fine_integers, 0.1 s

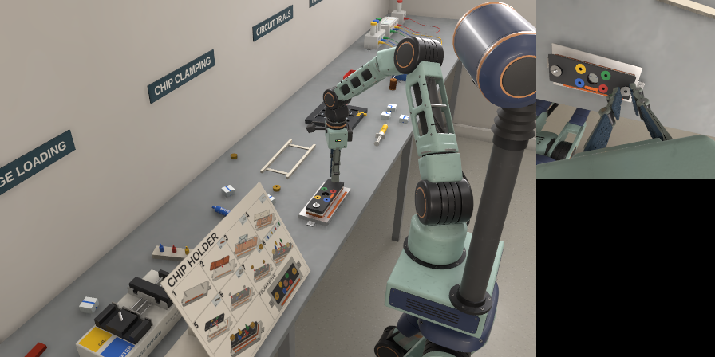R 429 -330 81, 0 0 -100, 50 -86 0, 20. Base. Camera -97 1028 1011, 42 -73 -55, -88 -48 -4
42899,-33003,8060,-30297,-8202,68,2024,0,0,0

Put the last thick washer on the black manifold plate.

42887,-33012,7342,-30297,-8204,63,1610,4,17,0
